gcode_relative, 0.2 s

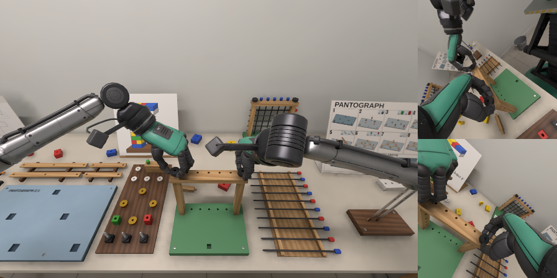R 421 -92 995, 0 1 -100, 100 4 1, 17, tips 14 31 124, 24 64 125, 6 61 125, -10 41 58, -22 41 52. L 422 90 996, 1 0 -100, 16 99 0, 17, tips 16 -31 124, 24 -61 125, 6 -63 125, -10 -41 58, -21 -40 53. Base. Head 0 35. Camera 122 0 1355, 77 0 -64, 0 -100 0

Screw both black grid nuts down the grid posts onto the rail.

T1 G91 G1 X-0.1 Y0.4 Z0.2 A-0.1 B-0.2 C-11.8 S1.8
T1 M100 (thumb) 0.0 -1.5 0.5
T1 M100 (ring) 0.1 0.8 -1.0
T2 G91 G1 X0.4 Y-0.2 Z1.0 A-0.2 B0.2 C-12.0 S2.0
T2 M100 (thumb) -0.4 1.8 1.2
T2 M100 (index) -0.3 -0.6 1.0
T2 M100 (middle) -0.3 -0.9 0.8
T2 M100 (ring) 0.1 -0.8 -1.4
T2 M100 (little) -0.3 -0.8 -1.7
